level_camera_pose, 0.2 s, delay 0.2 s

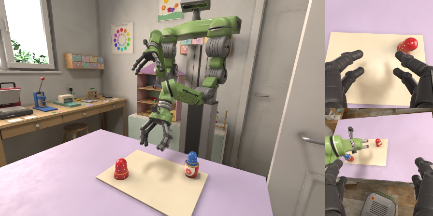R -84 -2 862, -14 75 -64, -92 14 37, 126, tips 18 -74 147, 18 74 147, -18 74 147, -18 -74 147. L -27 286 557, -26 82 -51, -88 1 47, 58, tips 18 37 147, 18 -37 147, -18 -37 147, -18 37 147. Base. Camera 426, 1 24 97, 100 -4 0
R479500466486575436408514537126t500500500i500500500m500500500r500500500 L493572389474582449412501547058t500500500i500500500m500500500r500500500 B500500500

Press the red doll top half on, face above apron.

L474573387469589467426500568058m500500499
